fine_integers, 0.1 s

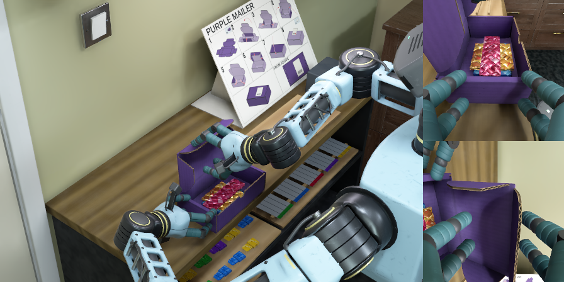R 520 68 964, 86 6 -50, 50 4 86, 52, tips 18 -31 131, 19 37 131, -19 39 130, -19 -31 131. L 487 140 851, 9 -90 -43, -100 -9 0, 60, tips 19 38 131, 19 -38 131, -19 -38 131, -19 38 131. Base. Camera -275 907 1879, 54 -58 -61, -73 -69 1
52007,6817,96437,15342,16548,9455,5191,1846,-3150,13116,1857,3661,13080,-1857,3886,13015,-1857,-3056,13116,48719,13995,85095,16099,-14662,10225,5999,1860,3849,13100,1857,-3769,13114,-1857,-3790,13124,-1857,3803,13103,0,0,0

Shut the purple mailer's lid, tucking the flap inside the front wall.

52750,6990,97117,17543,18952,6786,6760,1846,-4196,13086,1857,4161,13080,-1857,4186,13115,-1857,-4159,13095,48546,13992,84133,16209,-14820,10024,6602,1560,4349,13200,1857,-3830,13117,-1857,-3794,13126,-1857,3873,13103,-3,-1,0
